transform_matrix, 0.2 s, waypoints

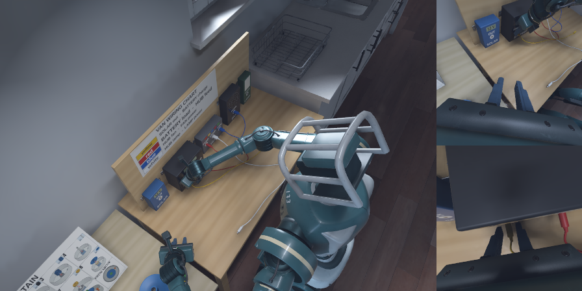R 600 61 71, 42 0 -91, 3 -100 2, 28. L 394 323 217, 45 -50 -74, -76 -66 -1, 25. Base. Camera 8 483 1314, 39 -44 -81, -81 -58 -7
right matrix: 0.907 0.034 0.419 0.600 0.040 -0.999 -0.005 0.061 0.419 0.021 -0.908 0.071; gripper: 0.028
left matrix: 0.479 -0.756 0.446 0.394 -0.564 -0.655 -0.503 0.323 0.672 -0.011 -0.740 0.217; gripper: 0.025
base: 0.000 0.000 0.000

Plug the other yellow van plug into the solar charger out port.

right matrix: 0.905 0.035 0.423 0.582 0.038 -0.999 0.001 0.056 0.423 0.016 -0.906 0.096
left matrix: 0.483 -0.754 0.445 0.394 -0.559 -0.657 -0.506 0.323 0.674 -0.005 -0.739 0.217
